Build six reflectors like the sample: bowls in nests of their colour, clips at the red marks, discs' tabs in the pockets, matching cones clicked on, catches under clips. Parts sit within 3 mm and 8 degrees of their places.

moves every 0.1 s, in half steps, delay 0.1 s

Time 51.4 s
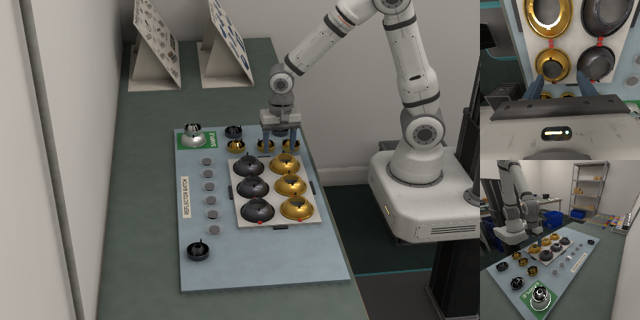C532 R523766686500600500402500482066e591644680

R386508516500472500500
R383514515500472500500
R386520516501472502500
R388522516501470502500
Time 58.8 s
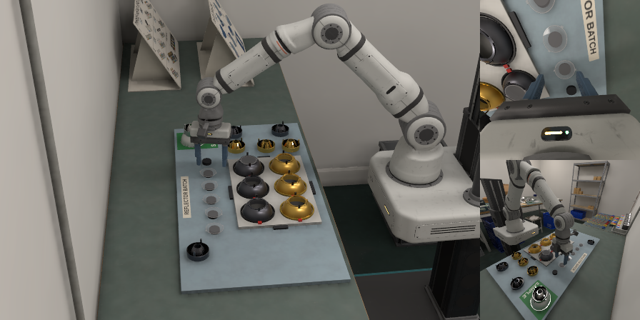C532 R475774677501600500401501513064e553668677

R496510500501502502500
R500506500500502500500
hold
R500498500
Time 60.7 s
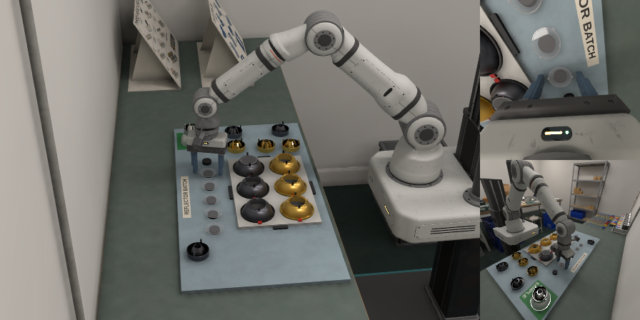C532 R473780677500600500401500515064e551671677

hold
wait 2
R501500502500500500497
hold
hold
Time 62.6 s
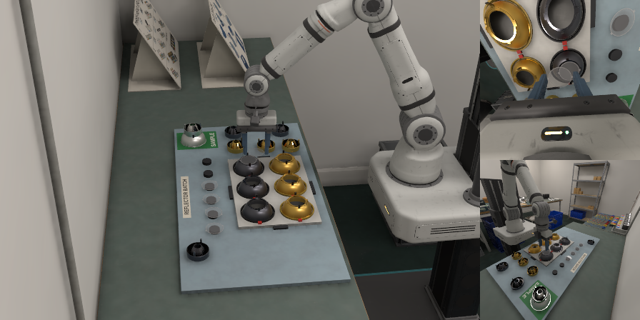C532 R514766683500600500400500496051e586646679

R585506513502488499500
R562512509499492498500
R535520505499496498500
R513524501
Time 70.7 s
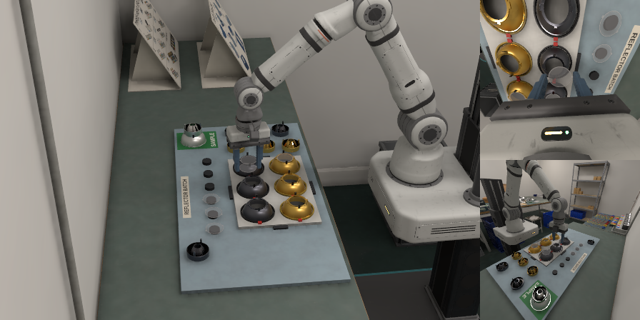C532 R505766656500600500402500479051e577651668

R506532500500514500500
R502520499500508500500
R500510500
hold
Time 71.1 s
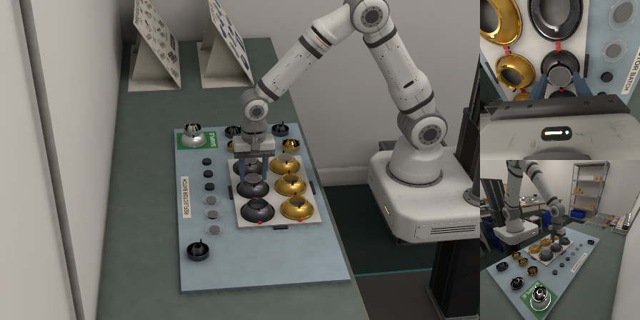C532 R506771656500600500401500488051e575652668

hold
hold
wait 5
R503498503
R505498507
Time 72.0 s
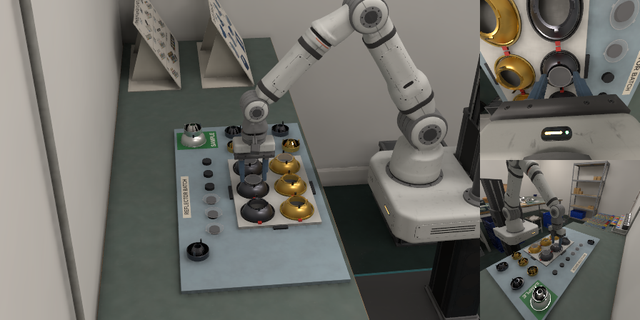C532 R506772656500600500401500488051e575652668

R502498504
R496502495
hold
R498500496
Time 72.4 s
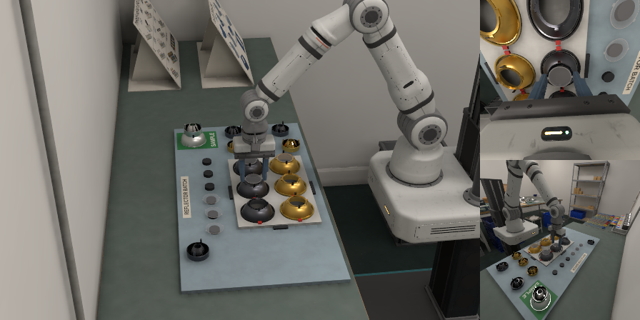C532 R506772656500600500401500488051e575652668

hold
R500498500500500500507
hold
hold
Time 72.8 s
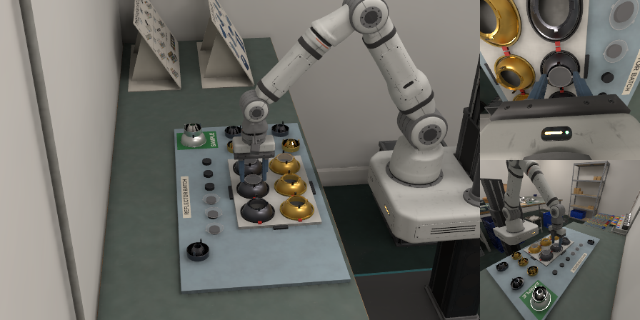C532 R506772656500600500401500488051e575652668

hold
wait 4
R492488497500500500506
R480476493500498500500
R454478482500496500500
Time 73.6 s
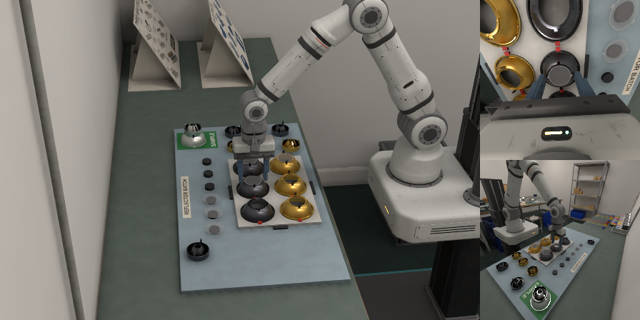C532 R506771656500600500401500488058e575652668

R429492473500494500500
R412510465500492500500
R410520465500492500500
R420526468500494500500
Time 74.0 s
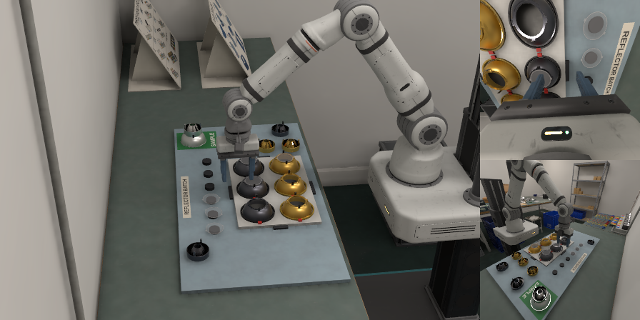C532 R493769651500600500401500485064e568657665

R434528475500496500500
R454524482500496500500
R471518488
R484512493
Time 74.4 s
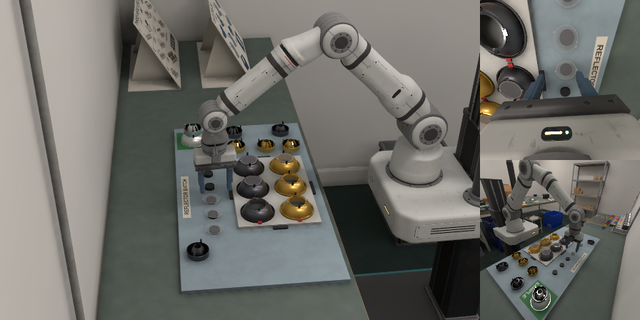C532 R479774645501600500402501481064e556667662

R492508497
hold
hold
hold
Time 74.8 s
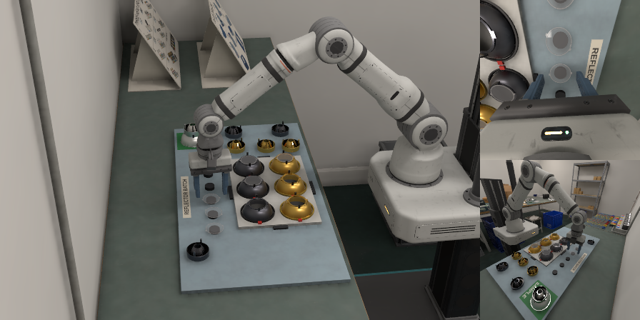C532 R477776644500600500402501480064e554669661

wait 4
R500508500
R498518501
R498522501
R500516500
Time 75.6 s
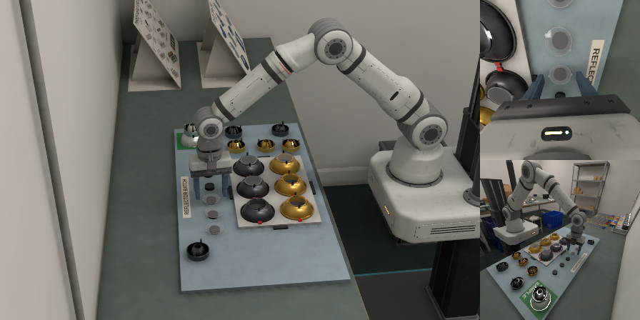C532 R477779644501600500402501480064e553670661

R502508499
R500504500
hold
R500500500500500500485
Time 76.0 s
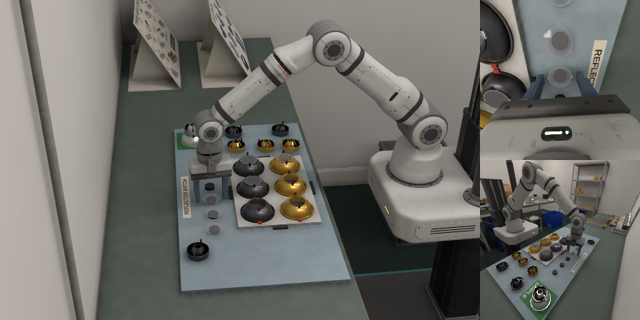C532 R477780644500600500402500480064e552671661

hold
hold
hold
hold
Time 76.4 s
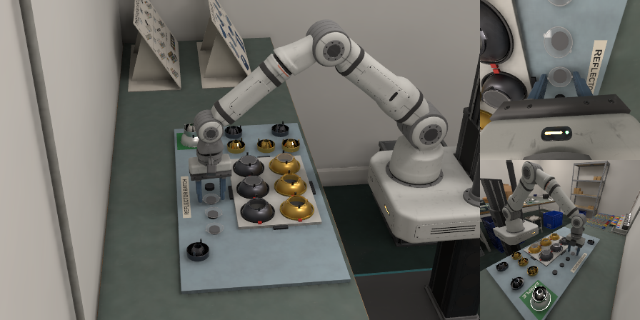C532 R477780644501600500402501480051e552671661

hold
R500500500500500500497
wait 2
R501482502
R505464502
R529450508501502502500
R557450513
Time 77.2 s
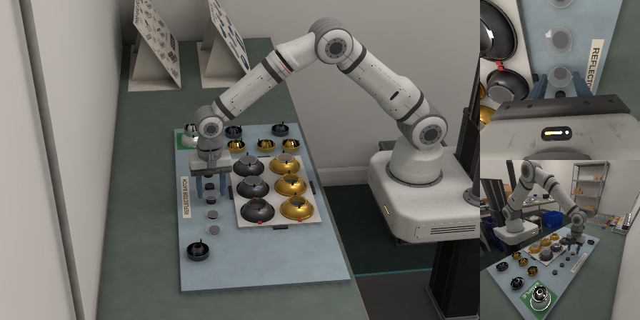C532 R479775645500600500402500481051e556667662

R579454520500504500500
R591462521
R598472523499504498500
R602478523500504500500
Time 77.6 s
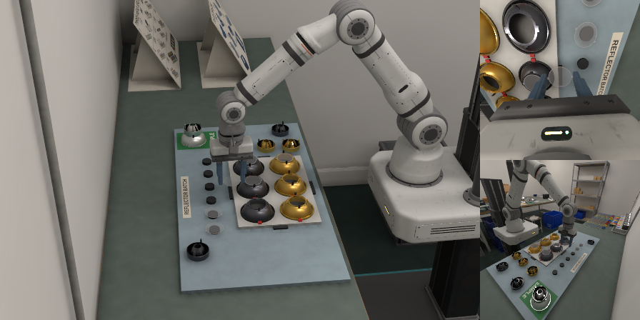C532 R496767649500600500401500483051e571655665

R601484526500504500500
R601488526500504500500
R601494526499504498500
R600502524499504498500
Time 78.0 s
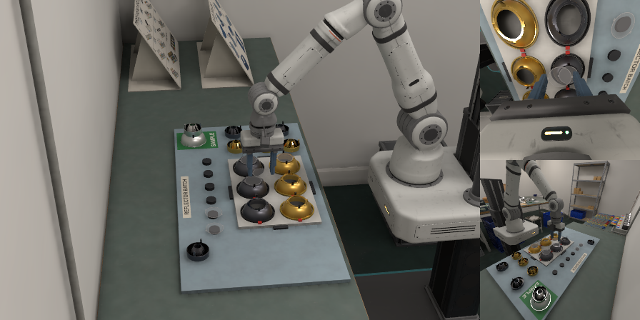C532 R514765654499600500401499486051e583648668

R591514521
R577524518502502499500
R548528513502502499500
R522526506
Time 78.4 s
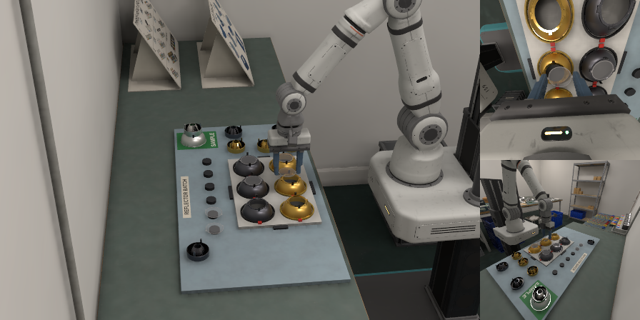C532 R532769658499600500401499488051e595643671

R505520502
R500514500
hold
hold
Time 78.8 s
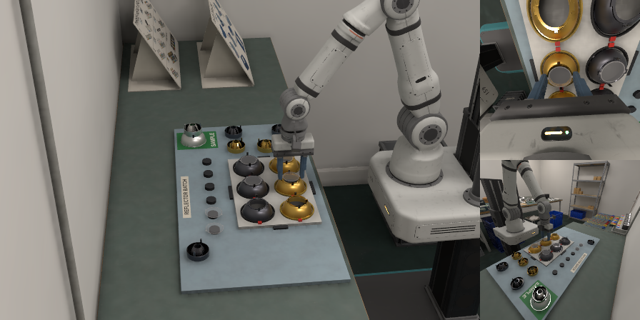C532 R533772659500600500401500488051e593644670

hold
R500500500
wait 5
R500500500500500500507
hold
hold
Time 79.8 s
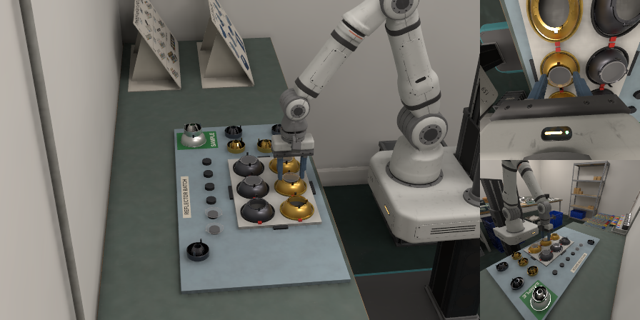C532 R533772659500600500401500488058e593644670

hold
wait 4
R491482495500506500506
R477466486500512500500
R447462470500518500500
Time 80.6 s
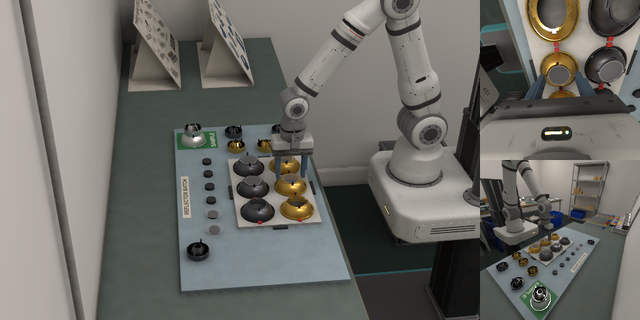C532 R531769657500600500400500492064e594643670

R420474457500522500500
R403488449499524498500
R400500446500526500500
R400508446500526500500
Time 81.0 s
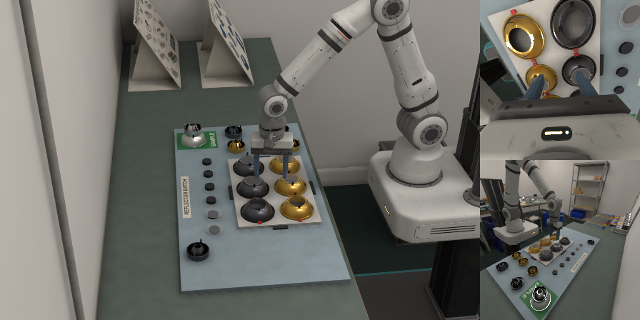C532 R513765648500600500400500508064e583648666

R402514445500526500500
R403520447498526501500
R405524448499526503500
R409530451499524503500
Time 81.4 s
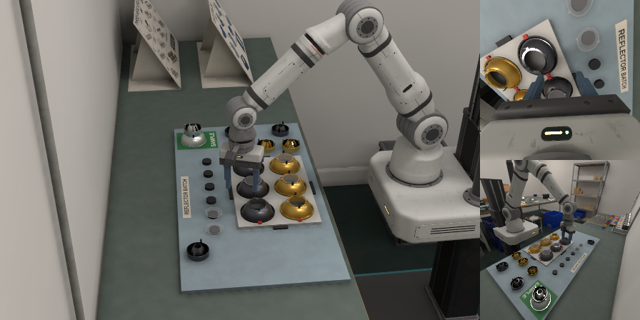C532 R494769637501600500404500527064e567658659

R417532456501522502500
R439528467500516500500
R461522479500512500500
R481516490
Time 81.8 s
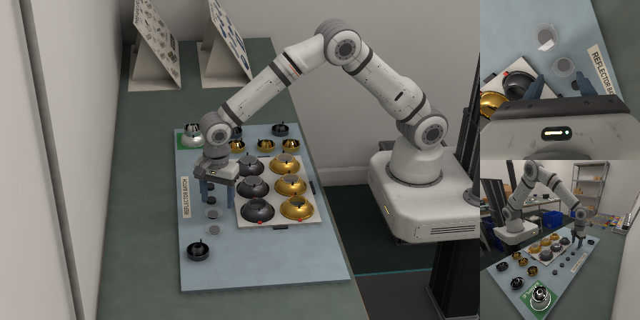C532 R481774630501600501407501537064e558667655

R491512495499504503500
hold
hold
hold
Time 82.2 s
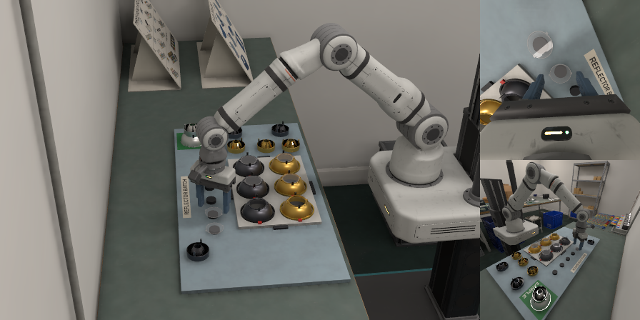C532 R479776629500600500408500540064e555670654

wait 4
R500508500
R499518503
R499522503
R501518502
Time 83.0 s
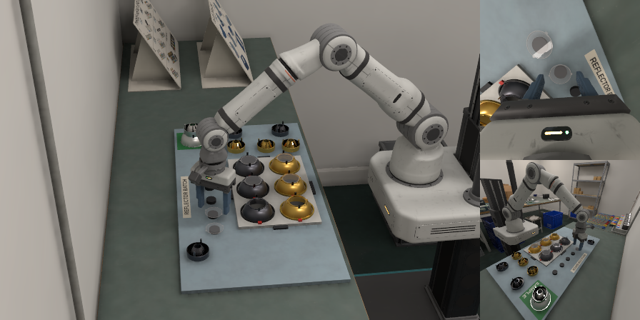C532 R479778629500600500408500540064e554671653

R502510499
hold
hold
R500500500500500500485
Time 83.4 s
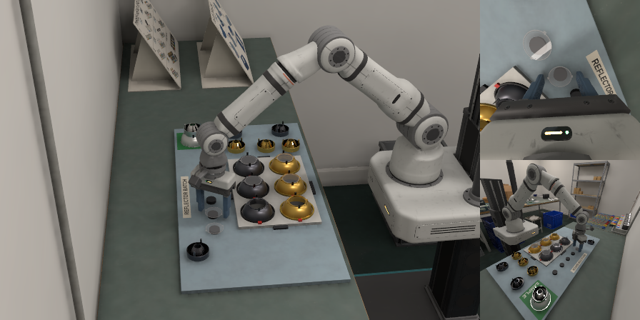C532 R479780629500600500408500540064e554672653

hold
hold
hold
hold
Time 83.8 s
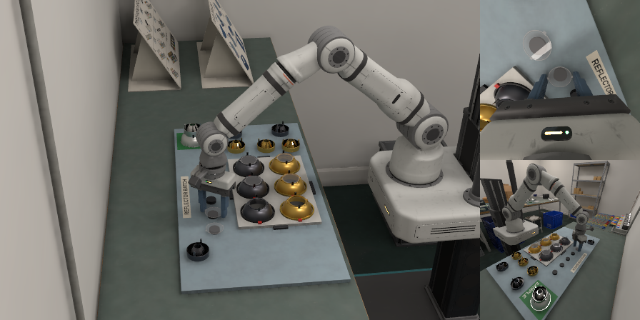C532 R479780629500600500408500540051e554672653

hold
R500500500500500500497
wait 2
R504478500500492500500
R515456500500484500500
R539432499500474500500
R562426499500466500500
R584434498500462500500
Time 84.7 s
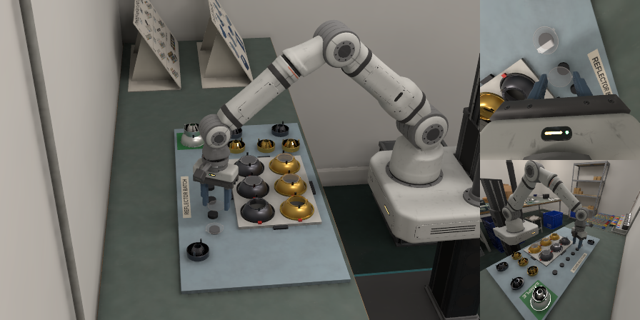C532 R484771629500600500404500528051e562663655

R600456501500462500500
R599490499499464498500
R588516499501466497500
R558534500501474497500
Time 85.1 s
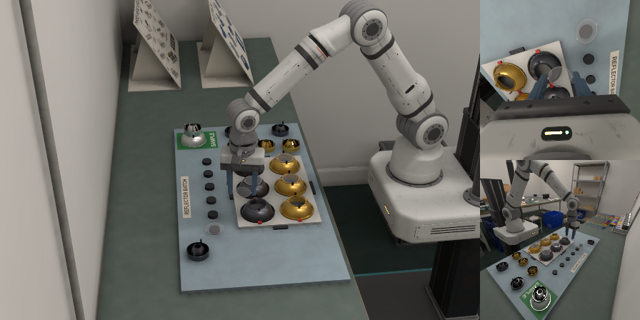C532 R503765629500600500400500502051e576653657

R530536501500482500500
R509530501500488500500
R502520499
R500508500500496500500
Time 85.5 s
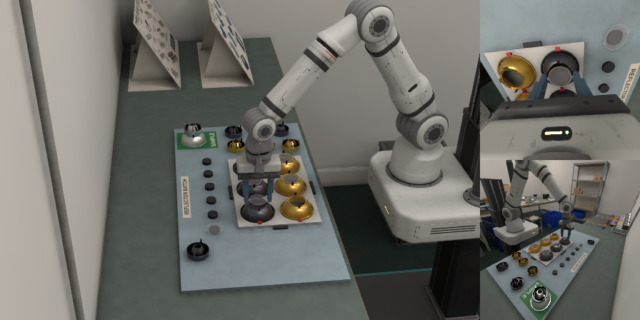C532 R509771629500600500401500489051e575654656

hold
hold
R500500500
hold
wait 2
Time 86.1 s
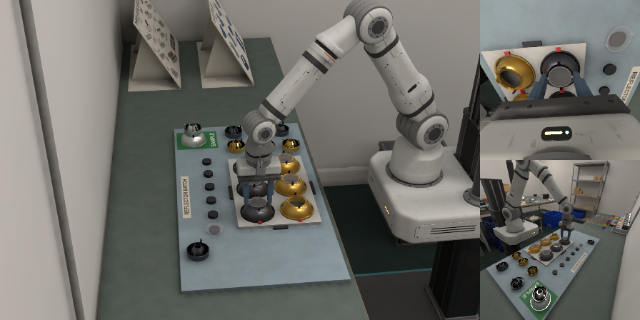C532 R509772629500600500401500488051e575654656

hold
hold
R500500500500500500507
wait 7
R491484495500496500506
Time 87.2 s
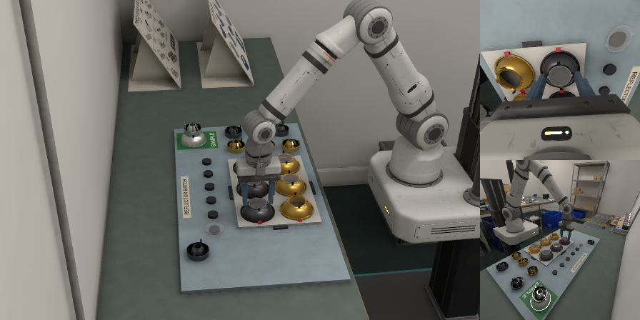C532 R509772629500600500401500488058e575654656

R479472487500490500500
R452474472500482500500
R429488458500478500500
R412506449500474500500
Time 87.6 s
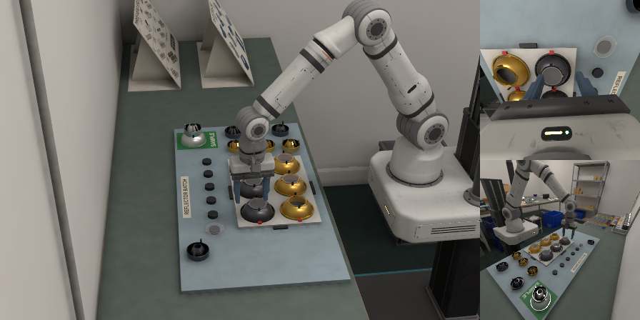C532 R500767624500600500403500477064e571657654

R414516447500474500500
R422526452500474500500
R432532461500478500500
R453530474498484501500
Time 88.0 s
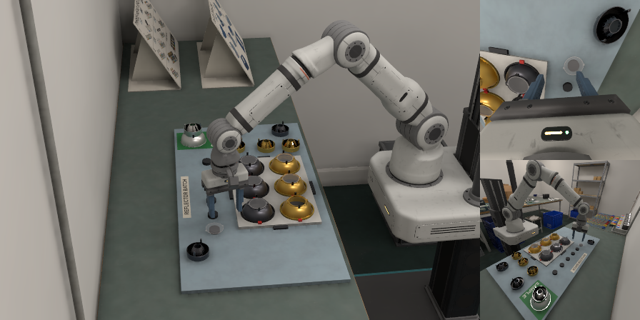C532 R485772614501600501408501461064e559669647

R472524483498490501500
R488514492499494503500
R494510496501496502500
hold
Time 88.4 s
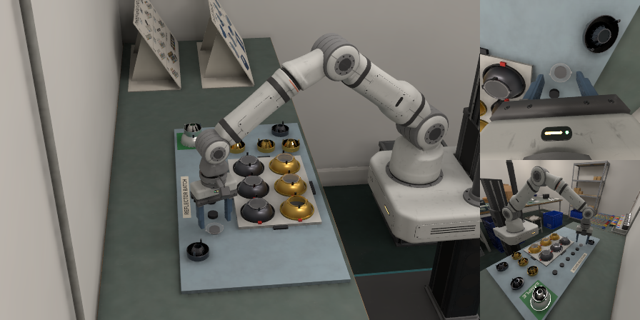C532 R481776612500600500410500456064e555673645

R500502500
hold
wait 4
R500508500
R500518500
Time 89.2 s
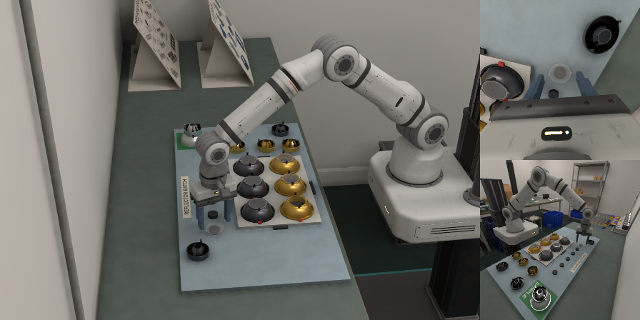C532 R481776612500600500410500455064e555674645

R500522500
R500516500
R500508500
R500504500
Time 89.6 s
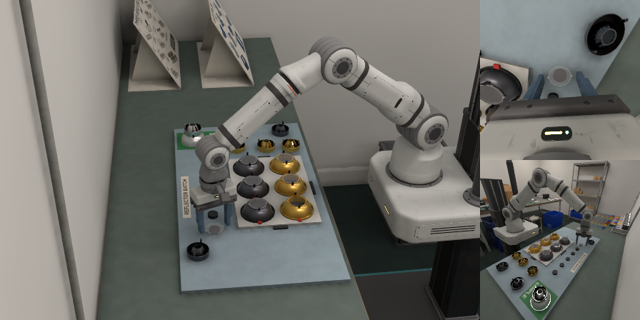C532 R480780612500600500410500455064e554675644

hold
R500500500500500500485
hold
hold
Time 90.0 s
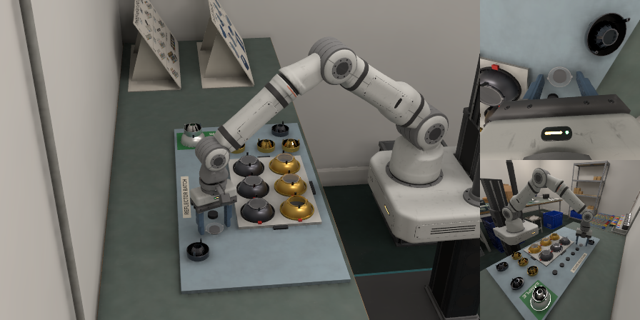C532 R480780611500600500410500455064e554675644

hold
hold
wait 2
R503500501500500500497
hold
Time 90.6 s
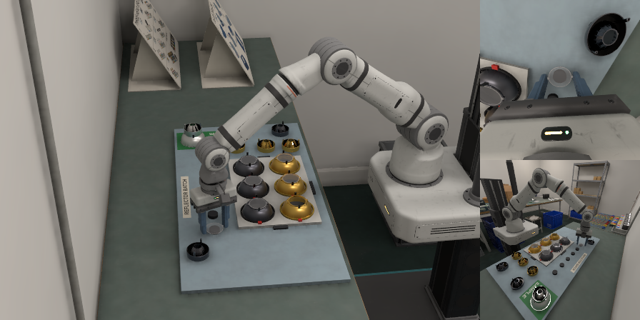C532 R480780611500600500410500455051e554675644

R500500500
hold
R500500500
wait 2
R503482501500502500500
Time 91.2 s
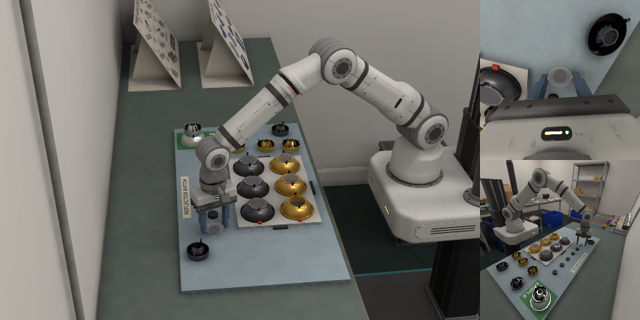C532 R481780612500600500410500455051e554675644

R510462504500504500500
R535444512500508500500
R561442523500512500500
R581448530500516500500
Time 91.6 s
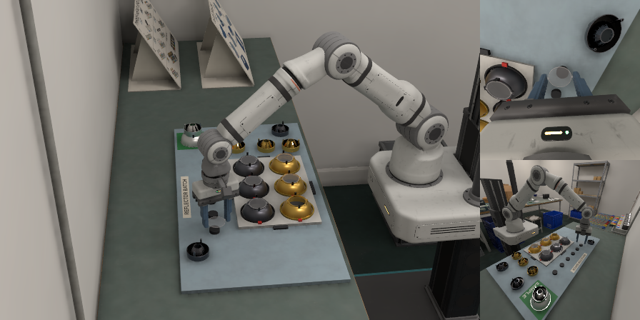C532 R483774613500600500409500458051e557671646

R591460532500516500500
R596472534499516498500
R598480534499516498500
R599486535500516500500
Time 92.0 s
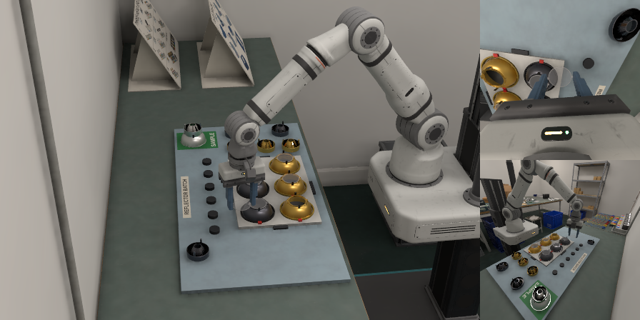C532 R503765620500600500405500470051e575654654

R599492535502514499500
R599498535502514499500
R596506534499516498500
R588516531499514498500
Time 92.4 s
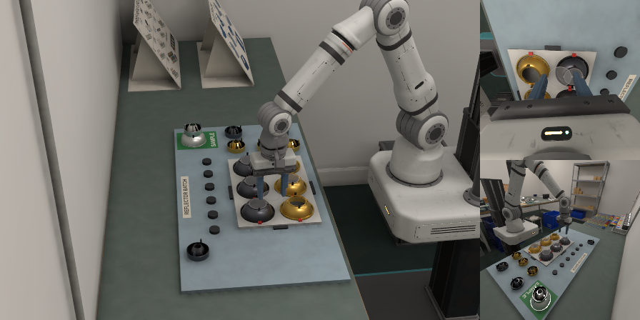C532 R523764627499600500402499480051e590646659

R573526526499512498500
R545530516502508499500
R520528507502506499500
R505520502
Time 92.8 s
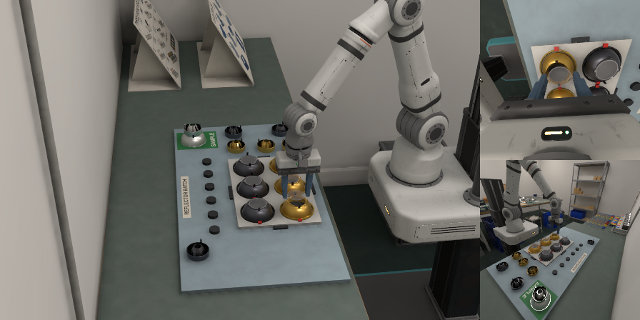C532 R536769632500600500401500488051e594645661

R500514500
hold
hold
hold
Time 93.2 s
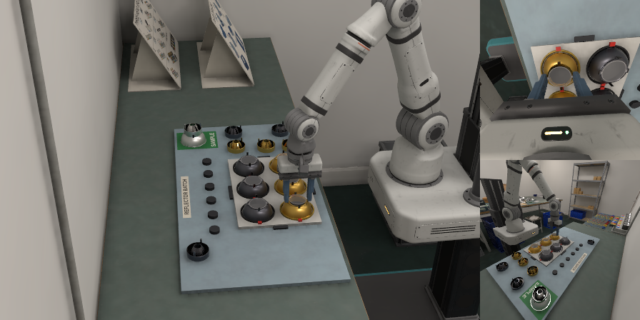C532 R536772632500600500401500488051e592645660

R500500500
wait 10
R500500500500500500507
hold
hold
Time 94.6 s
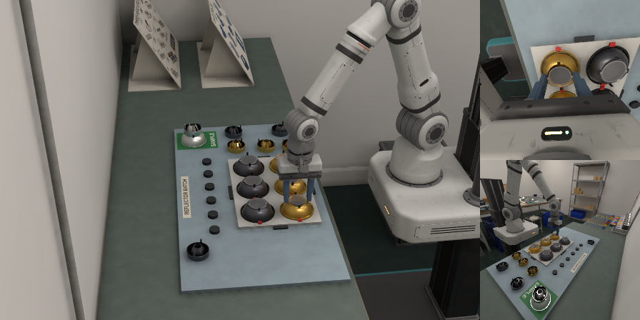C532 R536772632500600500401500488052e592645660

hold
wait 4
R499484507500502500512
R497470519500506500500
R491466551498516501500
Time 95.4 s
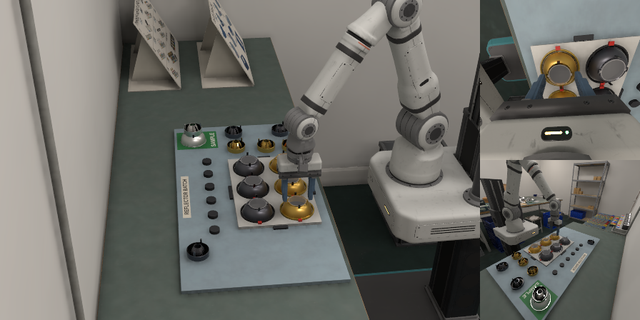C532 R536769634500600500401500490066e594644662

R482474583500524500500
R478482604500528500500
R475490609500530500500
R476496611500530500500
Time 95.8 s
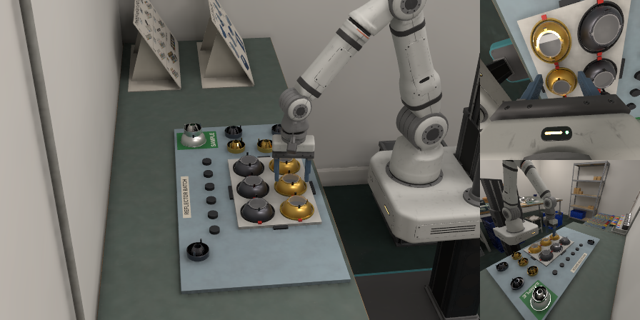C532 R531765652500600499400500508070e597643669

R475500614502530499500
R475504614502530499500
R477506613502530499500
R475508614502530499500
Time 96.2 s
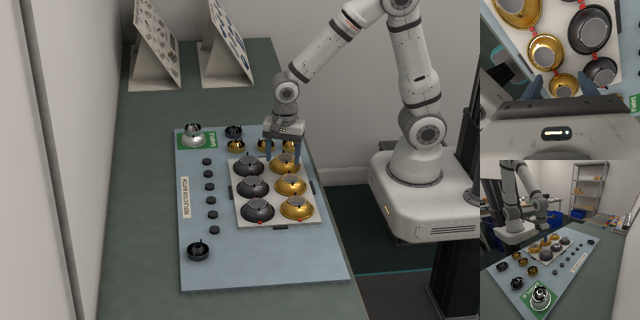C532 R526765675500600499404501529070e594643676

R475510614503530501500
R475512614503530501500
R476514611502530499500
R477518607502528499500
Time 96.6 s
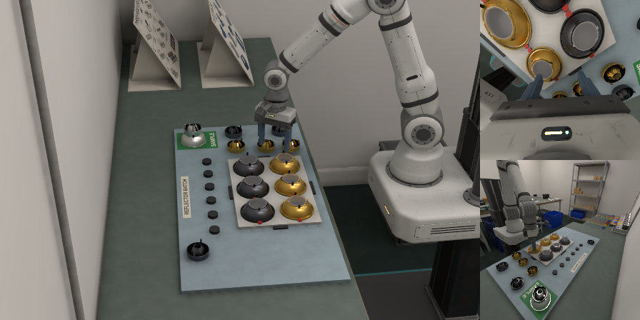C532 R521767697500600500412500548070e588646684

R479520597500526500500
R485520575501520502500
R490518549502514499500
R493514526502508499500
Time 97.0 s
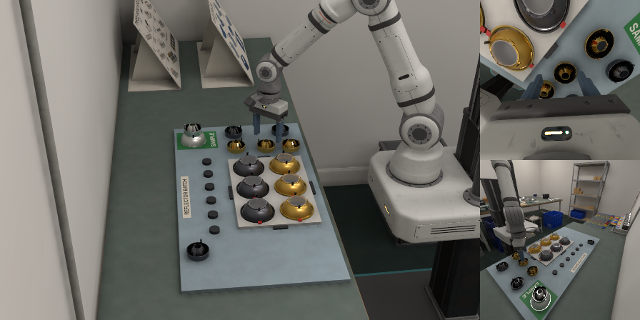C532 R518771713500600499420500561070e581649691

R496510512
R500506504501502502500
hold
hold
